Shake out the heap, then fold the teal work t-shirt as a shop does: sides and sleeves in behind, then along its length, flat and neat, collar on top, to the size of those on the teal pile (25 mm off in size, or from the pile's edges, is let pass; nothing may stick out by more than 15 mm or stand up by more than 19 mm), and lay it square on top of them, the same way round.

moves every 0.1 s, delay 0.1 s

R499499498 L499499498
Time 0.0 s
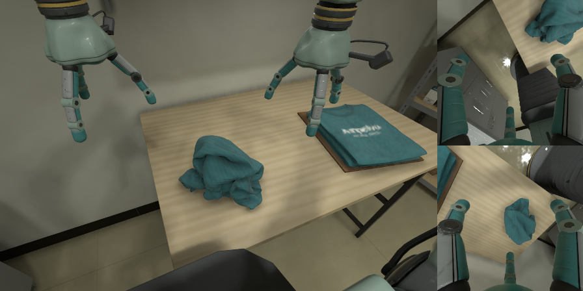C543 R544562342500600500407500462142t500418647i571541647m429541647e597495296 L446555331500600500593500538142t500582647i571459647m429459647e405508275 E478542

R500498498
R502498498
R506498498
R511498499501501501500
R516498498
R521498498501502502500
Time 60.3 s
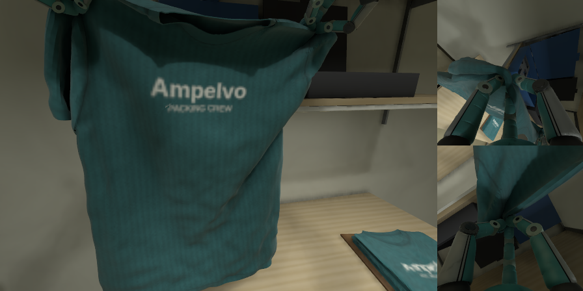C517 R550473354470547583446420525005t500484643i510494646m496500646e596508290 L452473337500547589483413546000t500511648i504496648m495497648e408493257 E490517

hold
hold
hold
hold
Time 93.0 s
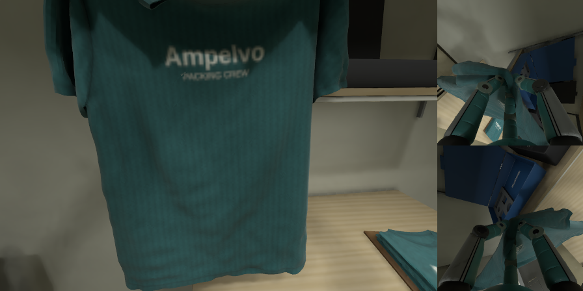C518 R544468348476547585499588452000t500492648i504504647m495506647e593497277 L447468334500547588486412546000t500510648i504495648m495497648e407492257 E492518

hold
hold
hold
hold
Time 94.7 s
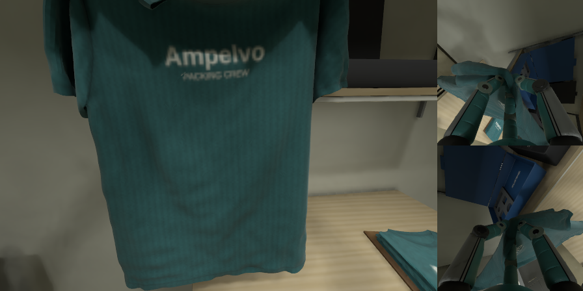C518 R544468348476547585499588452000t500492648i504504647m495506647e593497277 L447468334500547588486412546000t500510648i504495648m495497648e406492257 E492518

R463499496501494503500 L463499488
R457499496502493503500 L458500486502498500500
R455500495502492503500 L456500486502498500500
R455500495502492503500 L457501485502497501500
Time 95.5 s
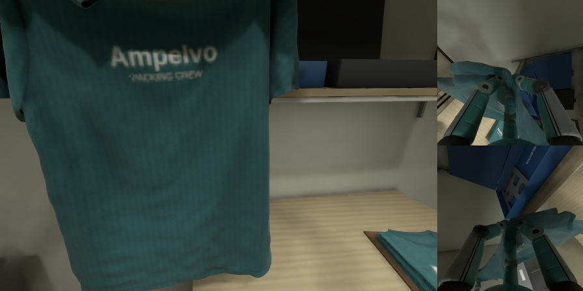C518 R520469347462542582500589454000t500492647i505504647m495506647e585497284 L424469328495544590485411543000t500510648i504495648m495497648e391499250 E492518

R456502496502492504500 L457503485502496501500
R457503496502491504500 L458503485502496501500e478515486
R457504497502491504500 L460504485502496501500e479515486
R459505497502491505500 L460504485502497501500e479516486
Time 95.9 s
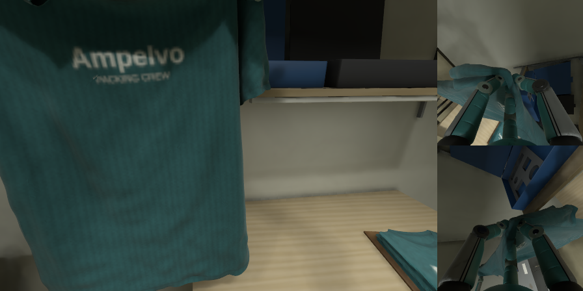C518 R506470346453539579501590456000t500492647i505504647m495506647e580498289 L411470324492542591484410540000t500510648i504495648m495497648e384503246 E492518

R460505497503491505500 L462505486502497501500
R460506497503491505500 L463505486502497501500
R461506498503491504500 L464506486502496501500
R462507498502491504500 L465506486502496501500
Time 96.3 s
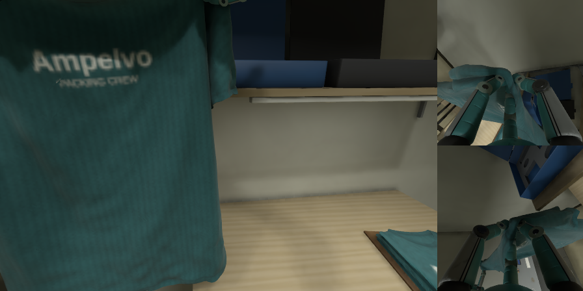C518 R493472346444535575500591458000t500492647i504504647m495506647e575500294 L399471320488539591484409538000t500510648i504495648m495497648e378508242 E492518

R465507499502490505500 L467507486502496501500
R466507499502490505500 L469507486502496501500
R469508500502490505500 L472508487503496501500
R471508500503490505500 L474508487503496501500
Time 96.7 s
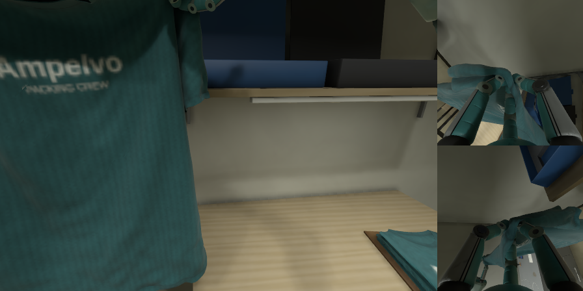C518 R481474346435531570501592460000t500492647i504504647m495506647e570504299 L388474316484537591483408535000t500510648i504495648m495497648e373513239 E492518

R473509500503490505500 L477508488503496501500
R476510501503490505500 L480509488502496501500
R479510502502490505500 L483509488502496501500
R482511503502490505500 L486510489502496501500
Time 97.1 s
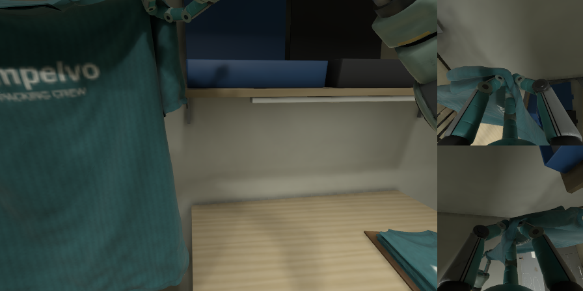C518 R473477346428526564500593462000t500492647i504504647m495506647e568508303 L381477313481535592483407532000t500510648i504495648m495497648e369517236 E492518

R485512503502491504500 L490511490501496501500
R488513503503493502500t500534474 L492513490499496500500
R490516503503495500500 L494516491496496498500
R490521503504497497500 L496520491494495497500
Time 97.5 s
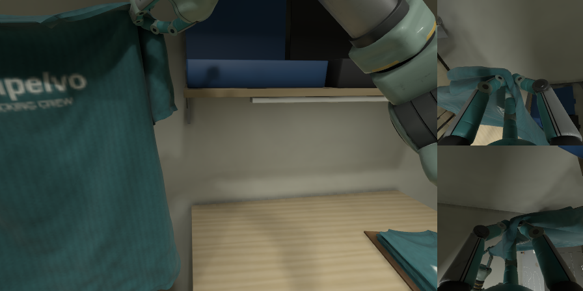C518 R467481347421522557500594465000t500492647i505505647m495506647e566515309 L376481310476534591482406530000t500510648i504495648m495497648e366522233 E492518

R491527503503498496500 L496525491492495496500
R491532504503498495500 L497531492492495497500
R492538504503499496500 L497536492491495496500
R492542504503499496500 L497541493491495496500
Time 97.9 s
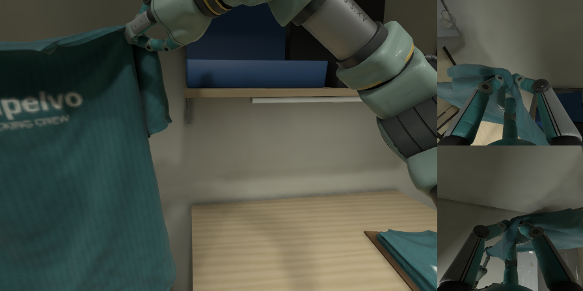C518 R464489349420523556505595468000t500492647i505505647m495506647e566519312 L374490308473542587477410536000t500510648i504495648m495497648e364525231 E492518

R492547503504499495500 L498545493491494496500
R493550503503499495500 L498549493491494496500
R493553504504498495500 L499552492491494496500
R493554504503498495500 L500553492491495496500
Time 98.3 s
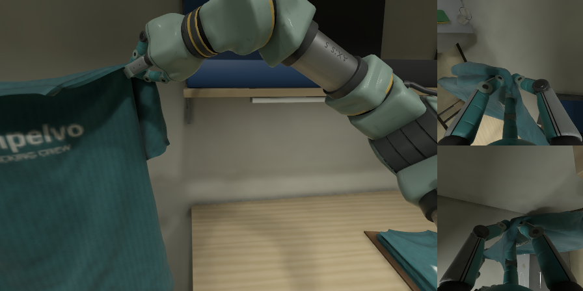C518 R461504350421525556510595472000t500492647i505504647m495506647e568526316 L373504306470550581471414542000t500510648i504495648m495497648e361531228 E492518

R493555504503498495500 L500554492491495496500
R493556504503499495500 L501555493491495496500
R494556504503499495500 L502555492491495496500
R494555505504499495500 L502554492491494496500
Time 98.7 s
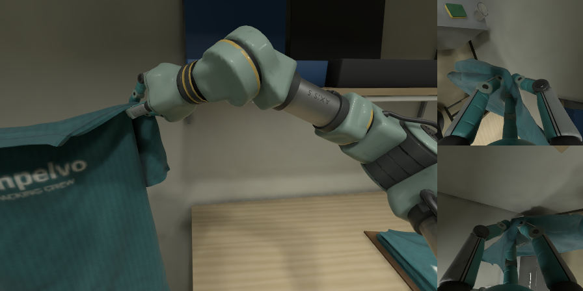C518 R458519352421527556515596474000t500492647i505504647m495506647e568533319 L373519304468558575465419548000t500510648i504495648m495497648e359536226 E492518

R495553505504499495500 L503552492491494496500
R495551506504499495500 L505550492491494496500
R496547506503498495500 L506546491491494496500e496512493
R496544507503498494500 L507543491491493495500
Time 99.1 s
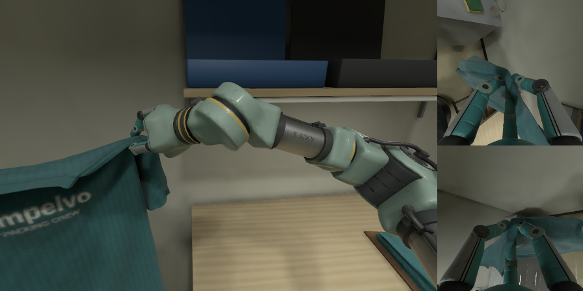C518 R456538354422529556521596479000t500492647i505504647m496506647e568544323 L373538301466567566458426553000t500510648i504495648m495497648e356544223 E492518

R496542509503498493500 L509541491491492495500
R496538509504497493500 L510537491492491495500
R497528507503498494500 L508527493494493496500
hold
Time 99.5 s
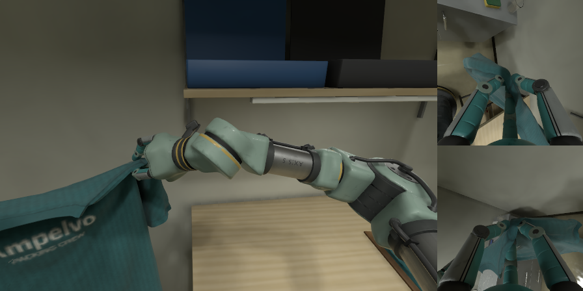C518 R454552357423533555528594483000t500492647i505504647m496506647e568551324 L375552299464574557450433555000t500510648i504495648m495497648e356545222 E492518

L503505497
hold
R502499498
hold
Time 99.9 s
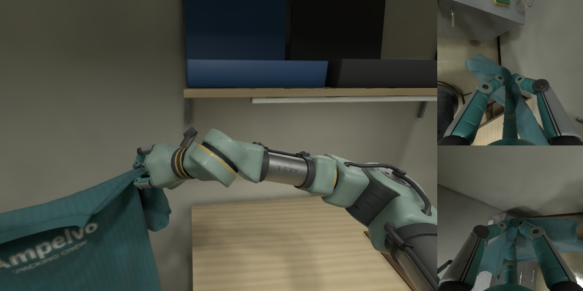C518 R454554357424534555530594484000t500492647i505504647m496506647e567551324 L376554298464576555448435556000t500510648i504495648m495497648e356545222 E492518

hold
hold
R502498499 L503498499
R504498500 L504497499
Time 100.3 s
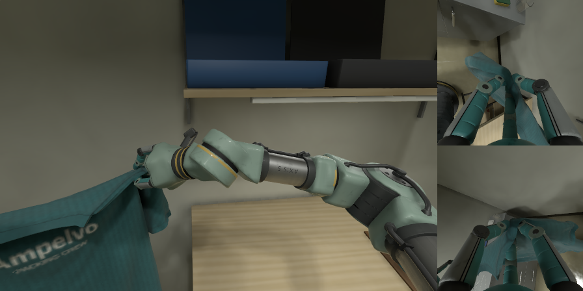C518 R454555357424534555530594484000t500492647i505504647m496506647e568551324 L376555298464576555448435556000t500510648i504495648m495497648e356545222 E492518

hold
hold
hold
L502498499
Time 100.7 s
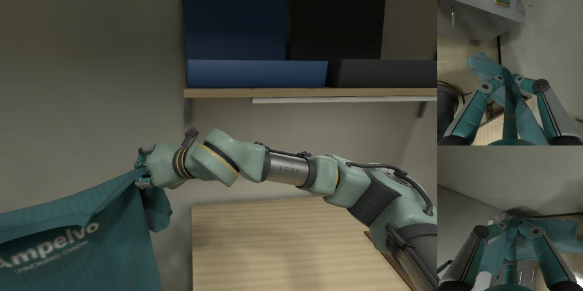C518 R455554358424534555530594484000t500492647i505504647m496506647e568551324 L376554298464576555448435556000t500510648i504495648m495497648e356545223 E492518

hold
hold
hold
hold
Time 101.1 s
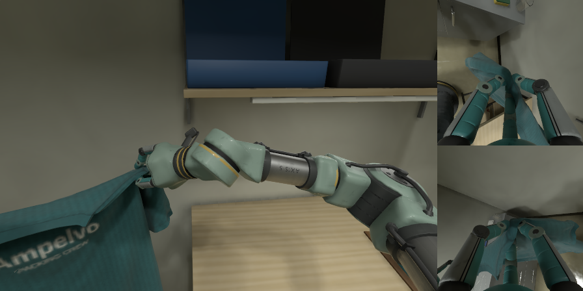C518 R455554358424534555530594484000t500492647i505504647m496506647e568551324 L377554298464576555448435556000t500510648i504495648m495497648e356545223 E492518

hold
R500510503501498498500e498504501 L506510496498496498500
R499522508502497495500e499506501 L510522494496493497500
R498533513503496493500 L515532493493490495500
R498537516504496492500 L518536493492490495500
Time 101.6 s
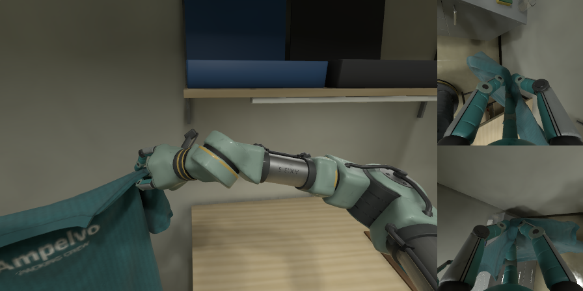C518 R454557359424535554532594485000t500492647i505504647m496506647e568552324 L377557298464577553445437555000t500510648i504495648m495497648e356545223 E492518

R498537516504496492500 L520536493492489495500
R498537517504497492500 L522536492492489495500
R498536517504497491500 L523535492493489495500
R498535517504496491500 L525534492493489494500
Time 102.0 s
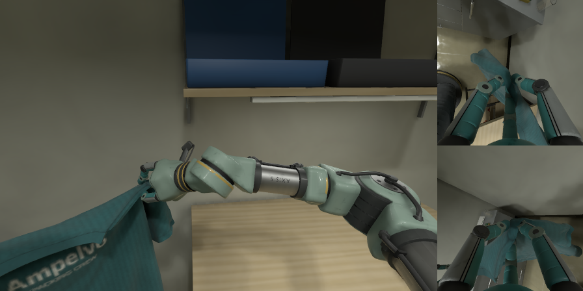C518 R453570364425540552542590490000t500492647i505504647m495506647e567557325 L384570295463583540435445553000t500510648i504495648m495497648e357542227 E492518

R498534517503496491500 L526534493493489494500
R497532517503496492500 L527532493492489494500
R498531517504497492500 L528531494492490495500
R498529517504497492500 L528529494492490495500
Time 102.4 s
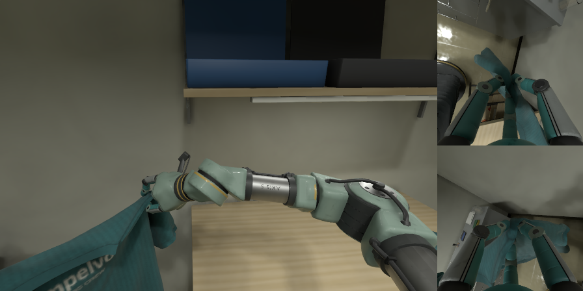C518 R452579369426545551549587495000t500492647i505504647m496506647e565559326 L390579293463588531427452549000t500510648i504495648m495497648e358539231 E492518

R498528515504497492500 L529528495493490495500
R498526515503496492500e486504502 L529527495493489494500
R498524514503496492500e488501501 L530525496493489494500
R498522514503496492500e487501501 L530523496493490495500
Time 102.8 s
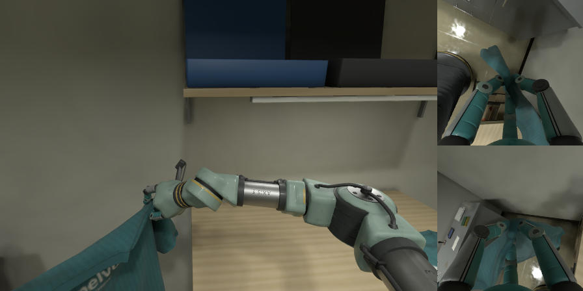C518 R451589374429549550557582500000t500492647i505504647m495506647e562562326 L398589292465592520420460544000t500510648i504495648m495497648e361534240 E492518

R499521512503496493500e487500501 L530521496494490497500
R499520512502496493500e486501501 L531520496495490499500
R501519511501496493500 L532519496497489500500
R501517511501496493500 L534518497497489501500
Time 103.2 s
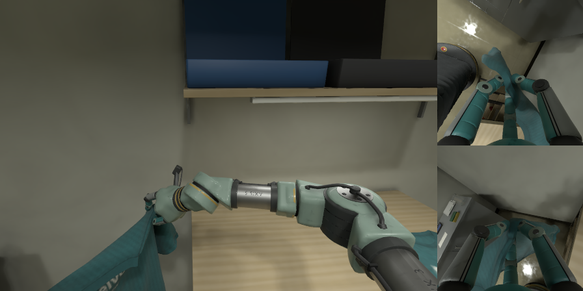C519 R450597379431554548564577505000t500492647i505504647m495506647e557562326 L408597290467594509413466537000t500510648i504495648m495497648e368529254 E492518

R502517510501496493500 L535518498497489502500
R503517510501496494500 L536518499497490502500
R504517509501496494500 L537517499497490502500
R504516509500496494500 L538517499498490502500
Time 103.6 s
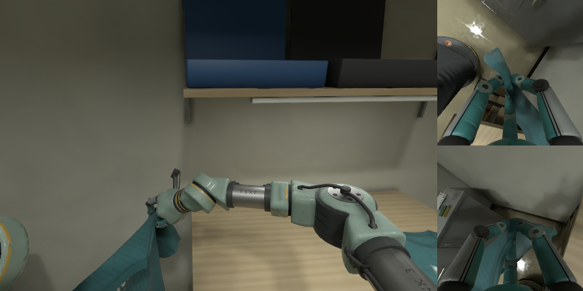C519 R451603383433559545569572509000t500492647i505504647m495506647e554563326 L419603290464593502410465528000t500510648i504495648m495497648e379525268 E492518

R505515508500496494500 L538515500498490502500
R506514508500496494500 L539515500498490502500
R507513508501496493500 L539514501497490501500
R507513507501496493500 L540514502497491501500
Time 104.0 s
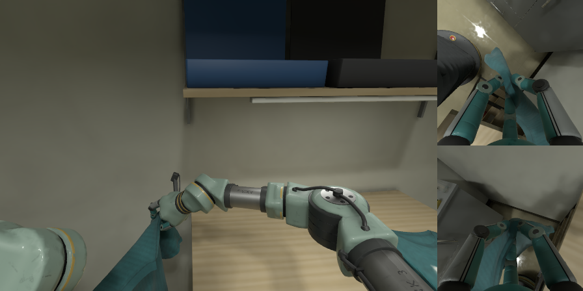C519 R451608385434562542572568512000t500492647i505504647m495506647e552564327 L430608290462592496409463519000t500510648i505495648m495497648e393523281 E492518

R508513507500496493500 L540513503497491501500
R507511506500496494500 L541512503498491501500
R508511506500497494500 L541511502498491502500
R508510505501497494500 L541511502498491502500
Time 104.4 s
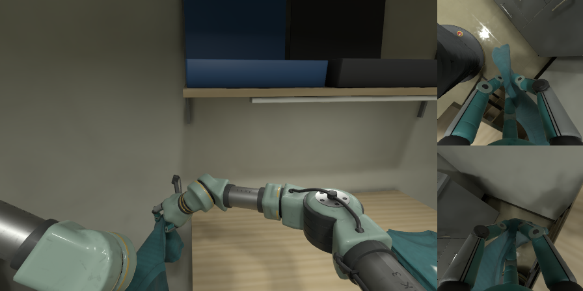C519 R454613388437567540576563516000t500492647i505505647m495505647e550565326 L442613291461592489408462511000t500510648i505495648m495497648e407523291 E492518

R509510505501497494500 L540510503498491502500
R508508504501496494500 L540510504498491501500
R509507504500497494500 L540508504498492501500
R509506503500497494500 L540508504498492501500
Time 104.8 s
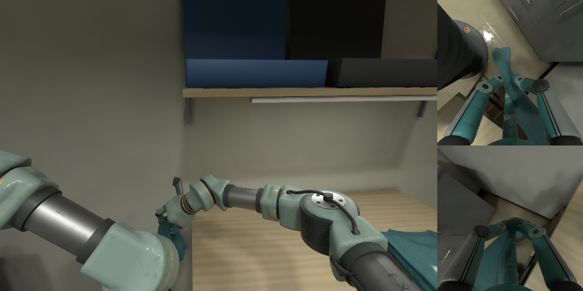C519 R456617390440571538580557519000t500493647i505505647m495505647e548566326 L454616292460590483408460503000t500510648i505495648m495497648e421524297 E492518

R509506503500497495500 L539507504498492501500
R509506502500497495500 L539507505498492501500
R509506502501497495500 L538506506498492501500
R509505502501498495500 L536505505498493501500
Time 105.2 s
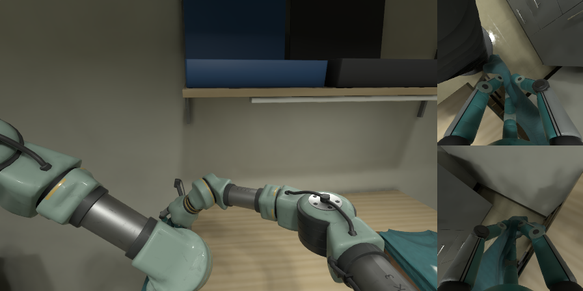C519 R459619391443574536582553521000t500493647i505505647m495506647e547567326 L466619293461589478409459497000t500510648i505495648m495497648e433527302 E492518

R506502501501498496500 L526503503499495501500
L515501501
hold
hold
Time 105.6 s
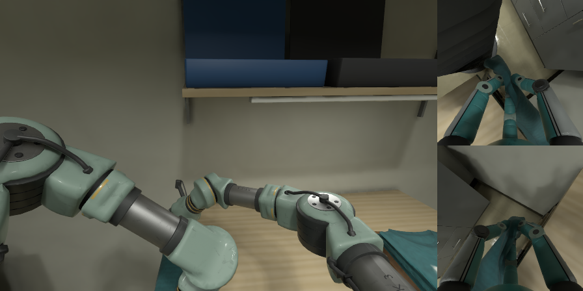C519 R461621392445576535584550523000t500493647i505505647m495506647e547566326 L473620294461588475410458492000t500510648i505495648m495497648e439528303 E492518

hold
hold
hold
R499498498 L499499499
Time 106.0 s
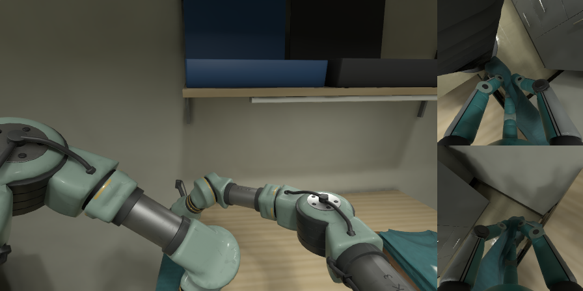C519 R461621392445576535584549523000t500493647i505505647m495506647e547566326 L474620294461589475410458492000t500510648i505495648m495497648e439528303 E492518

L498499499
hold
hold
hold
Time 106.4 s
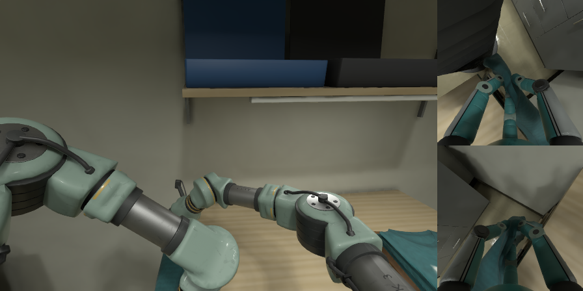C519 R460620392445576535584550523000t500493647i505505647m495506647e547566326 L473620294461589475410458492000t500510648i505495648m495497648e439528303 E492518

hold
hold
hold
hold
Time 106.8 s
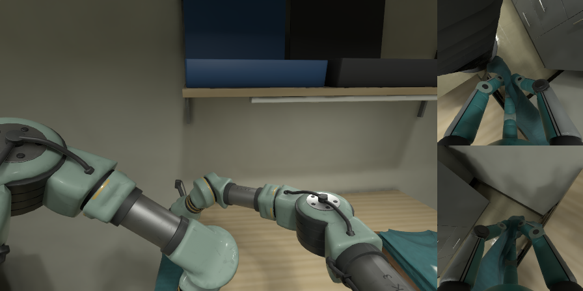C519 R460620392445576535584550523000t500493647i505505647m495506647e547566326 L473620294461589475410458492000t500510648i505495648m495497648e439528303 E492518

hold
E501503
E508521
E520551
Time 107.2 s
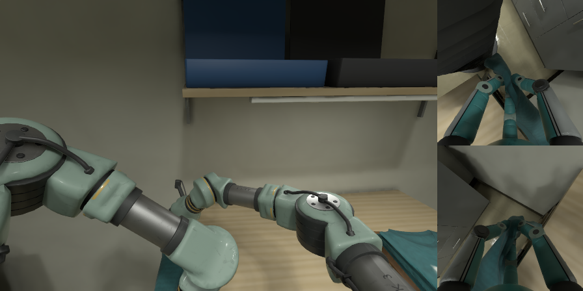C519 R461620392445576535584550523000t500493647i505505647m495506647e547566326 L473620294461589475410458492000t500510648i505495648m495497648e439528303 E492518

E533584
E541607
E542610
E535592
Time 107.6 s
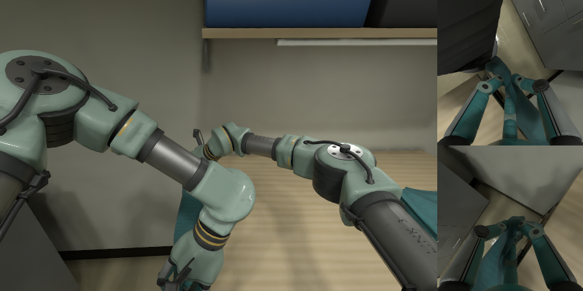C537 R482612396450576542586550513000t500493647i505505647m495506647e559558320 L482612298458589480409458504000t500510648i505495648m495497648e449520310 E499537

E523559
hold
hold
hold
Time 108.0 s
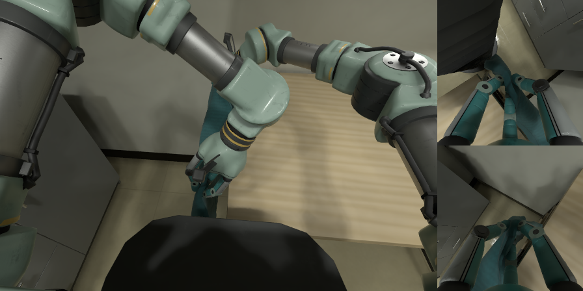C552 R499606399454576546587550504000t500493647i505505647m495506647e568552316 L489606301456589484410458513000t500510648i505495648m495497648e458514317 E505551

hold
hold
hold
hold
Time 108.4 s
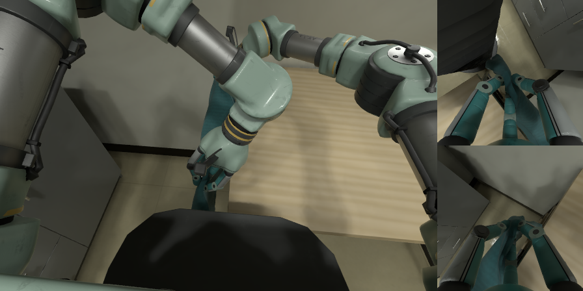C553 R500606399455576547587550504000t500493647i505505647m495506647e569551316 L490605301456589484410458513000t500510648i505495648m495497648e458513317 E505552

hold
hold
hold
hold
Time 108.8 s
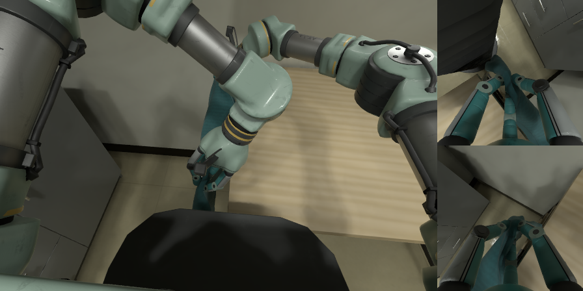C553 R500606399455576547587550504000t500493647i505505647m495506647e569551316 L490605301456589484410458513000t500510648i505495648m495497648e458513317 E505552

hold
hold
hold
hold
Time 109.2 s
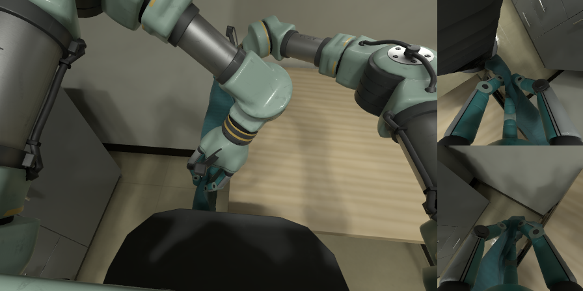C553 R500606399455576547587550504000t500493647i505505647m495506647e569551316 L490605301456589484410458513000t500510648i505495648m495497648e458513317 E505552

hold
hold
hold
hold
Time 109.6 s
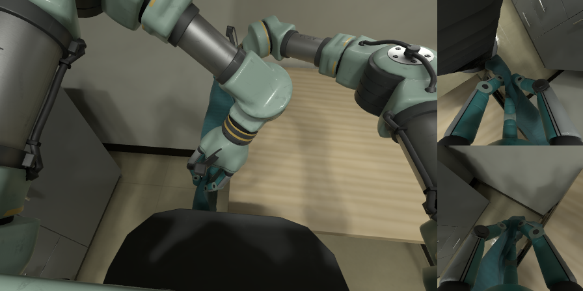C553 R500606399455576547587550504000t500493647i505505647m495506647e569551316 L490605301456589484410458513000t500510648i505495648m495497648e458513317 E505552

hold
hold
hold
hold
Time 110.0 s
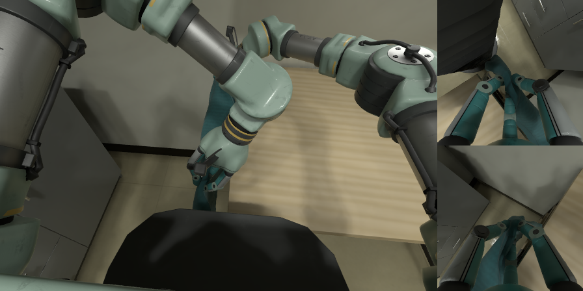C553 R500606399455576547587550504000t500493647i505505647m495506647e569551316 L490605301456589484410458513000t500510648i505495648m495497648e458513317 E505552

hold
hold
hold
hold
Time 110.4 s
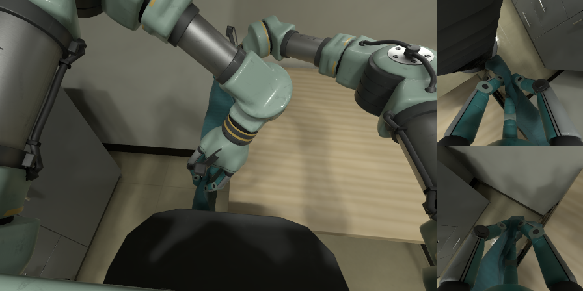C553 R500606399455576547587550504000t500493647i505505647m495506647e569551316 L490605301456589484410458513000t500510648i505495648m495497648e458513317 E505552

hold
hold
hold
hold
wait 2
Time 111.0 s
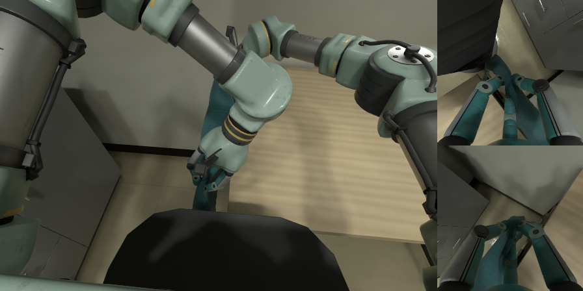C553 R500606399455576547587550504000t500493647i505505647m495506647e569551316 L490605301456589484410458513000t500510648i505495648m495497648e458513317 E505552

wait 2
B500497500
B500490500
B501481500
B501473500
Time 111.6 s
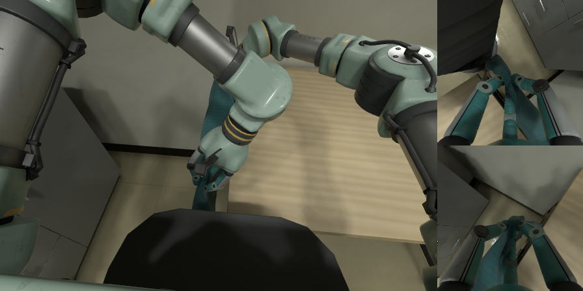C553 R500606399455576546587549504000t500493647i505505647m495506647e571551315 L490605301457589484410458513000t500510648i505495648m495497648e461513317 E505552

B501466500
B501458500
B501451500
B502445500
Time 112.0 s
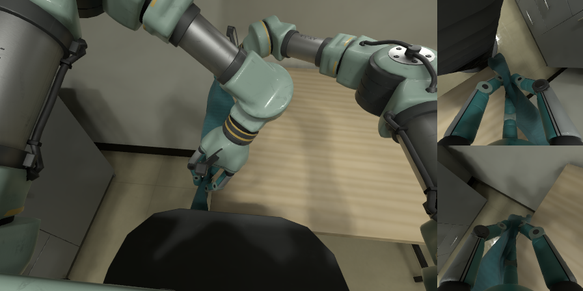C553 R500606399455576547587549504000t500493647i505505647m495506647e572551315 L490605301456589484410458513000t500510648i505495648m495497648e462513317 E505552

B502440499
R501498498 L501499499 B502435499
B502431500
B502428500
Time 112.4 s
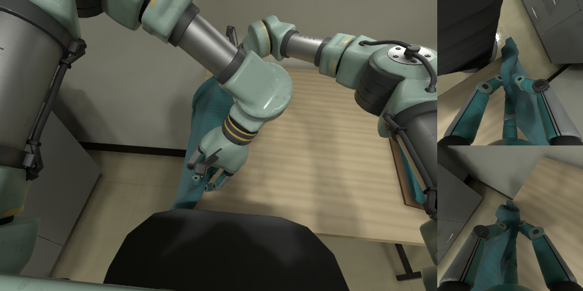C553 R500606399455576546587549504000t500493647i505505647m495506647e573551315 L490606301456589484410458513000t500510648i505495648m495497648e462513317 E505552

B502427500
B502426499
B502425500
B502426500
